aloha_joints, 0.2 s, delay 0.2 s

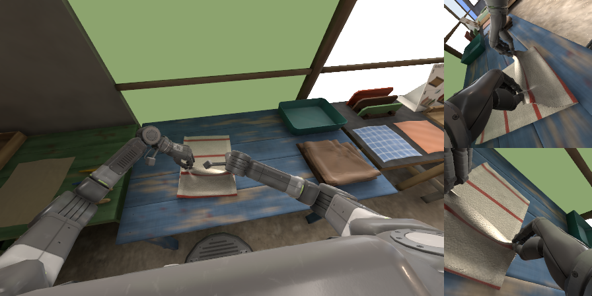R joints 29 27 -58 110 9 -88 65, 411 -94 860, -6 0 -100, 99 -10 -6, 0, tips 16 43 123, 22 55 127, 3 56 127, -13 47 122, -28 49 109. L joints 43 29 -51 80 82 -75 -60, 447 103 873, -6 0 -100, 4 100 0, 0, tips 20 -48 122, 19 -62 127, 4 -49 122, -12 -50 122, -28 -52 109. Torso joints 392. Base. Head -8 52. Camera 66 -10 1477, 61 -9 -79, -14 -99 0
[0.751, 0.507, -0.881, 1.389, 1.438, -1.312, -1.044, 0.00, 0.020, -0.048, 0.122, 0.019, -0.062, 0.127, 0.004, -0.049, 0.122, -0.012, -0.050, 0.122, -0.028, -0.052, 0.109, 0.515, 0.476, -1.020, 1.927, 0.154, -1.536, 1.141, 0.00, 0.016, 0.043, 0.123, 0.022, 0.055, 0.127, 0.003, 0.056, 0.127, -0.013, 0.047, 0.122, -0.028, 0.049, 0.109, 0.392, 0.000, 0.000, 0.000, -0.139, 0.908]

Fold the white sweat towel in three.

[0.775, 0.440, -0.891, 1.232, 1.423, -1.282, -1.165, 0.00, 0.021, -0.078, 0.102, 0.020, -0.034, 0.115, 0.005, -0.045, 0.120, -0.012, -0.050, 0.122, -0.028, -0.052, 0.109, 0.514, 0.462, -1.020, 1.829, 0.120, -1.431, 1.138, 0.00, 0.021, 0.077, 0.102, 0.019, 0.029, 0.114, 0.005, 0.042, 0.119, -0.013, 0.047, 0.122, -0.027, 0.049, 0.109, 0.392, 0.000, 0.000, 0.000, -0.141, 0.908]
